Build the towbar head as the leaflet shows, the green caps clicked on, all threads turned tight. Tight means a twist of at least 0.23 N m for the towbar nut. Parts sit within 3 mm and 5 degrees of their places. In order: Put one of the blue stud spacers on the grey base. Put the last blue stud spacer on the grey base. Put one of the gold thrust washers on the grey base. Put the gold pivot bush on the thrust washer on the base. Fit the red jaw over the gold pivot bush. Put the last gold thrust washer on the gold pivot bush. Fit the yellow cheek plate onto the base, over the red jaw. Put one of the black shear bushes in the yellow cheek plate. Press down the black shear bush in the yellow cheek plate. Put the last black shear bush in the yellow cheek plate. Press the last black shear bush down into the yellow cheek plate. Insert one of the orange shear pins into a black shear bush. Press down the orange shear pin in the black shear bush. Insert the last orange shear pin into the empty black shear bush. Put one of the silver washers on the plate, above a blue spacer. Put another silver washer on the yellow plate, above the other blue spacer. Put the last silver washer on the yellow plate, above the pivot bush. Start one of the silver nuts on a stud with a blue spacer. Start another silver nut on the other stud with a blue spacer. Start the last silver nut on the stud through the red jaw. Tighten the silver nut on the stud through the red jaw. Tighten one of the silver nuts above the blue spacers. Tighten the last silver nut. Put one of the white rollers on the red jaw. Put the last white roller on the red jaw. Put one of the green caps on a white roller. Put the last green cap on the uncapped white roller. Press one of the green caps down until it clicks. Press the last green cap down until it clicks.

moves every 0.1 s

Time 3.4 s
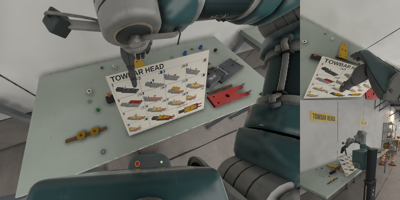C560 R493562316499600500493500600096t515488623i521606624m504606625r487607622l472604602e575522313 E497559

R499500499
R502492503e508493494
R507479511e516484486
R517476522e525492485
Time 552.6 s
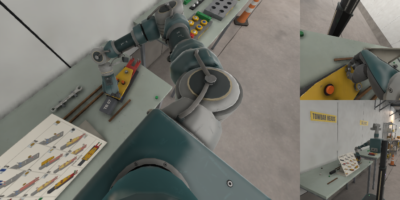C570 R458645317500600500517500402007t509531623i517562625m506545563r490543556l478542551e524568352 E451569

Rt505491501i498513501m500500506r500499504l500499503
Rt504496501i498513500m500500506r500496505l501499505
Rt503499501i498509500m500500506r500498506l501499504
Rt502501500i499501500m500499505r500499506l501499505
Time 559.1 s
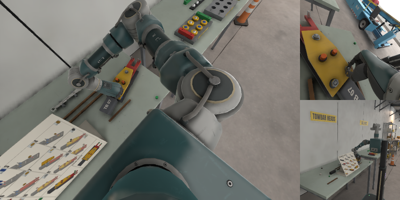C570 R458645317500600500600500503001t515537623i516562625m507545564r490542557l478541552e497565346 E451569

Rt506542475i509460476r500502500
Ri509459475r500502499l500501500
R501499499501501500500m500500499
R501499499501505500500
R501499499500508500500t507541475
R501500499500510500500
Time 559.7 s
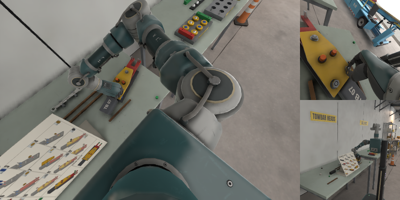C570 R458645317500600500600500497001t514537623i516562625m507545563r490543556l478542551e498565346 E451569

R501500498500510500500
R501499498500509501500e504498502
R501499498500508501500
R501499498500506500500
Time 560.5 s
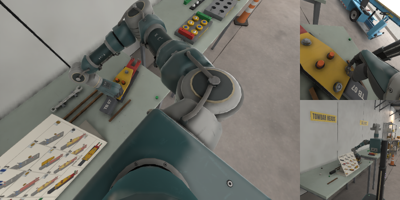C570 R458645317500600500598500479001t512537623i516562625m507545563r490543556l478542551e500565347 E451569

R501499498500511500500
R501499497500511500500
R501499497500511500500t513541474
R501499497500509500500
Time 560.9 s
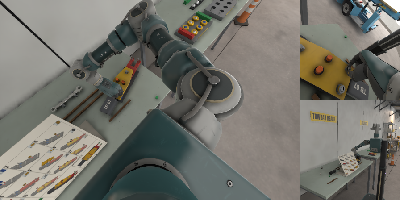C570 R458645317500600500593500463001t510537623i517561625m507545563r490543556l478542551e502566348 E451569

R501499497500506500500
R501499497500504500500t515541474
hold
hold
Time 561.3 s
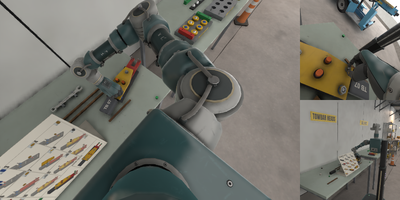C570 R458645317500600501591500458000t510538623i517562625m507545563r490543556l478542551e503566348 E451569

R501500496t516541474i508459475
hold
hold
hold
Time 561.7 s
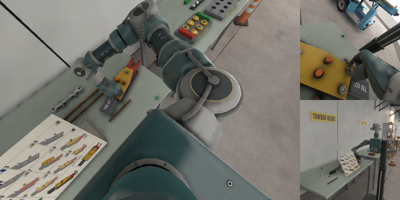C570 R458645317500600501591500458001t511538623i517562625m507545563r490543556l478542551e503566348 E451569

R501500497t516541474
hold
hold
hold
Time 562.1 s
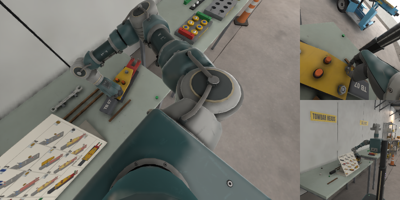C570 R458645317500600500591500458001t512537623i517562625m507545563r490543556l478542551e503566348 E451569

hold
Rt515542473i509460476
Rt514537479i507464481
Rt506517494i502484494
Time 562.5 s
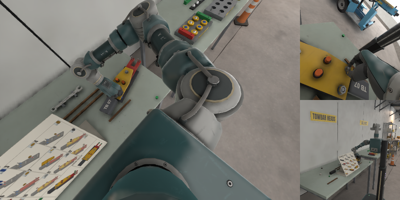C570 R458645317500600500591500458001t515537623i516562625m507545563r490543556l478542551e503566348 E451569

Rt498500500i501500500
Rt498500499i501501500
Rt499500499i501502500
Rt500500499i500502500
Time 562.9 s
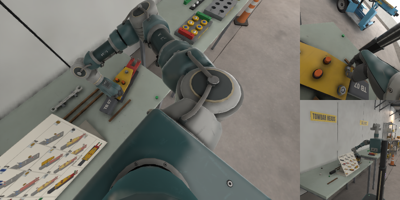C570 R458645317500600500591500458005t513534624i517563625m507545563r490543556l478542551e503566348 E451569

Rt500497499i500505500m500500501r500500501
Rt501491500i499506500m500499505r500500503l500500503
Rt502490501m500498507r500498506l501498505
Rt502494501i499501500m499498508r500499503l501497504
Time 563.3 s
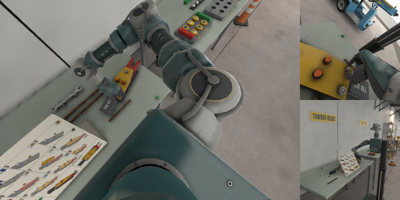C570 R458645317500600500591500458015t514526624i516569625m507544567r490543559l478541554e503566348 E451569

Rt501499501i499498501m499500506r500498505l501498504
Rm500501504r500498504l500499504
Rm500500502
Rm500500502r500500502
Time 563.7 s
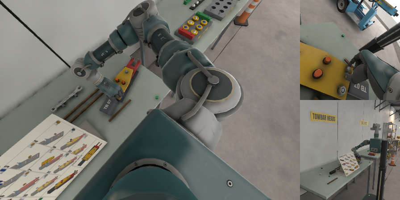C570 R458645317500600500591500458015t515525624i515568626m506543573r490540565l478539559e503566348 E451569

hold
hold
Rr500500501
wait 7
Rt500501500
R500501499500499500500
R500501499500495500500
R501500498500491500500t500501500
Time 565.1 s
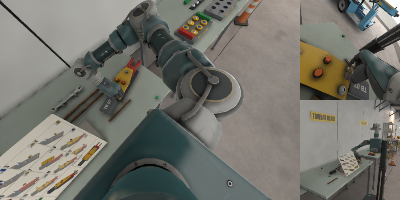C570 R458645317500600500592500460014t515526624i515568626m506543574r490540566l478539559e503566348 E451569

R501500498500489500500
R500500498500489500500
R500500498500493500500
hold
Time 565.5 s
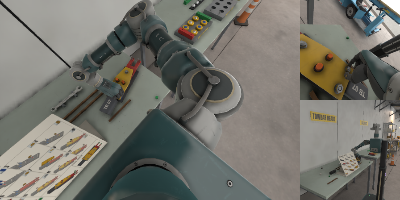C570 R458645317500600500596500473013t515527624i515568626m506543574r490540566l478539559e501566348 E451569

R500500499
hold
Rt500503500i500495500
Rt500505500i500493500
R500499499i500493500
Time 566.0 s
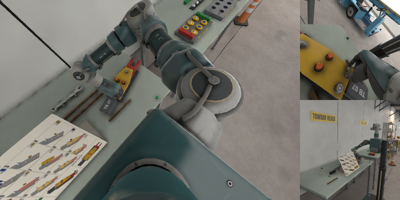C570 R458645317500600500596500473008t515530624i515564626m506543574r490540566l478539559e501566347 E451569

Rt500505500i500497499
Rt500504500
Rt500504500
Rt500501500i500497500
Rt500506498i501491498m500500499r500500499l501500499
R501500498500501500500t501512495i502484495m500500497r500500497l501500497
Rt501517494i503481493
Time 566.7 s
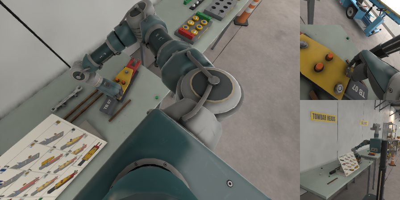C570 R458645317500600500596500473003t515534624i515561626m506544573r490540565l479539558e501566348 E451569

Rt502516494m500500497r500500497
R500499499t502517495m500500497r500500497l501501497
Rm500500497
Rm500500497r500500497
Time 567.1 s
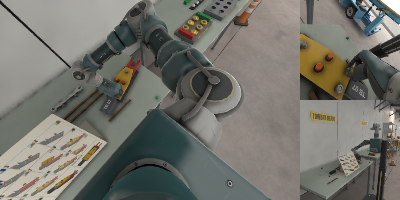C570 R458645317500600500596500473003t515534624i515561625m506544569r490540561l479540555e501566348 E451569

Rm500500497r500500497l500500498
Rt503528488i505472487m500500497
R500500498t506541476i509459475m500500497r500501498l500501498
Rt507543474i510457473m500500497
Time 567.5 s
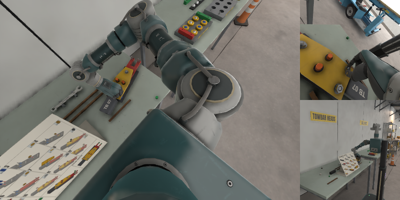C570 R458645317500600500596500472001t515536624i516561625m507544566r490540558l479540552e501566348 E451569

Rt506543474i509456472r500501498l500501499
R501500498500502500500i510456471m500501498r500501498
R501500498500505500500l500501499
R501500498500508500500r499501499
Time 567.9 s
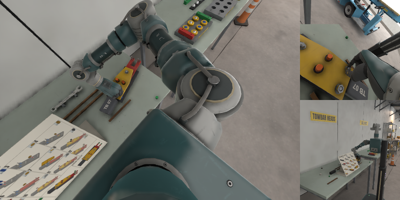C570 R458645317500600500595500468001t514536624i516561625m507545563r490542556l478542551e502566347 E451569

R501500498500509500500
R501500498500509500500
R501500498500510500500
R501500497500509500500
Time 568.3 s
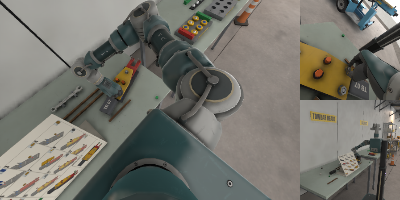C570 R458645317500600500590500456001t512536624i516561625m507545563r490542556l478542551e504567348 E451569

R501500497500508500500t510542474i510456472r500501499
R500500497500507500500
hold
R500500497500502501500
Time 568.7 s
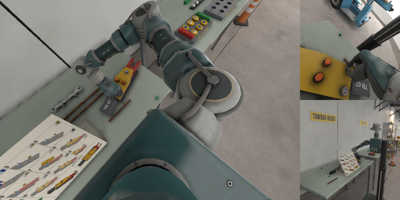C570 R458645317500600500586499449001t511536623i516561625m507545563r490543556l478542551e505567348 E451569

Rt513542474
hold
hold
hold
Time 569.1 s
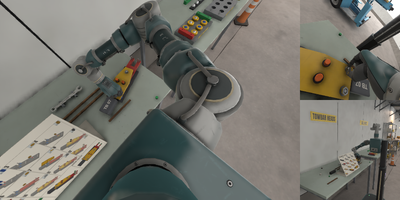C570 R458645317500600500586500449001t512536623i516561625m507545563r490543556l478542551e505567349 E451569

R500500497500501500500
R500500497500504500500
R500500497500506500500
R500500497500507500500t514543474i510457473
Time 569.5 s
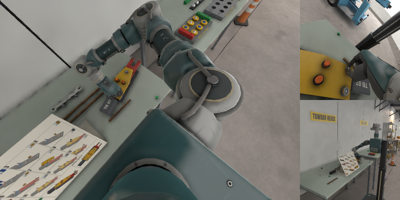C570 R458645317500600500583500444001t511536623i516560625m507545563r490543556l478542551e506567349 E451569

R500500497500507500500
R500500497500506500500
hold
R500500497500502501500
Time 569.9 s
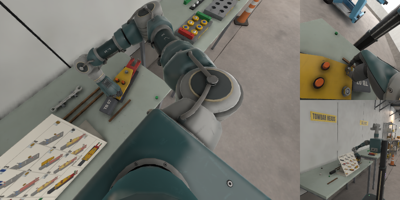C570 R458645317501600500579499439001t511536624i516560625m507545563r490543556l478542551e507567349 E451569

hold
Rt515543473
hold
hold
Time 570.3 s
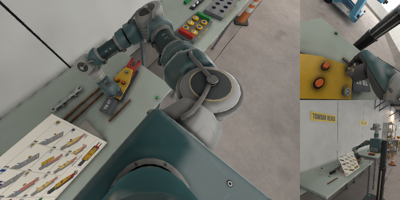C570 R458645317500600500579500439001t512536624i516561625m507545563r490543556l478542551e508567349 E451569

R500500497500503500500
R500500498500506500500
R500500498500508500500
R500500497501507500500t516543473i510458474
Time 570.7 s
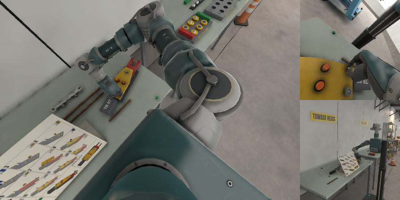C570 R458645317500600500574499433001t512536624i516561625m507545563r490543556l478542551e509568349 E451569

R500500497501505500500
R500500497500503501500
hold
hold
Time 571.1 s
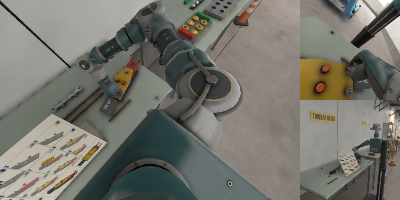C570 R458645317500600500572500431002t512536624i516560625m507545563r490543556l478542551e510568350 E451569

R500500498500504500500t517544472
R500500498500506500500
R500500498500506500500
R500500498500506500500
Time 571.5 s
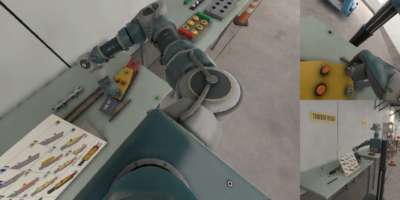C570 R458645317500600500568500427002t512536624i516561625m507545563r490543556l478542551e511568350 E451569

R500500498500505500500
hold
R500500497500502500500
hold
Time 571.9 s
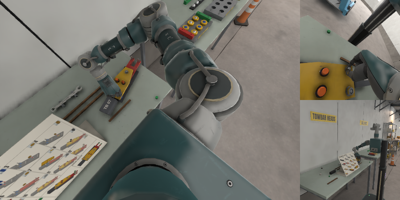C570 R458645317500600500565499424002t513536624i516561625m507545563r490543556l478542551e511568350 E451569

hold
R500500498501504500500
R501500498501507500500
R501500498500508500500t517544471
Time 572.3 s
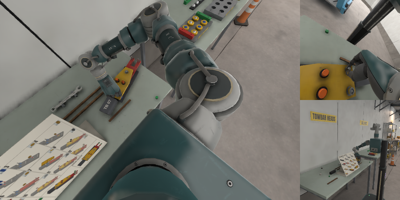C570 R458645317500600500561500421002t513536624i516561625m507545563r490543556l478542551e512568350 E451569

R500500498500507500500
R500500498500505500500
R500500498500503501500
hold
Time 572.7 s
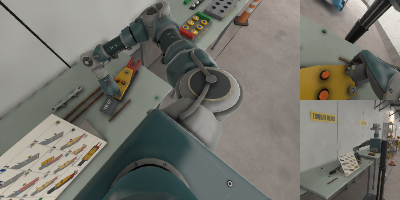C570 R458645317500600500557500418002t513536624i516561625m507545563r490543556l478542551e514568351 E451569

hold
R500500498500504500500
R500500498500507500500
R500500498500507500500
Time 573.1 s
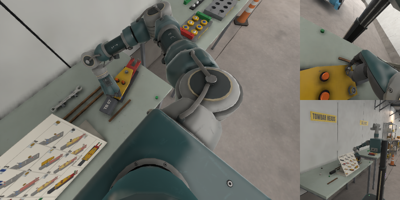C570 R458645317500600500553500415002t513536624i516561625m507545563r490543556l478542551e515568351 E451569

R500500498500506500500
R500500498500505500500
hold
hold
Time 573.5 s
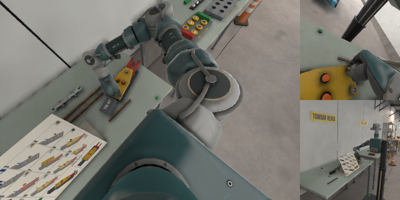C570 R458645317500600499550499413002t512536624i516561625m507545563r490543556l478542551e516568351 E451569

R500500498501505500500
R500500498501508500500
R500500498500507500500
hold
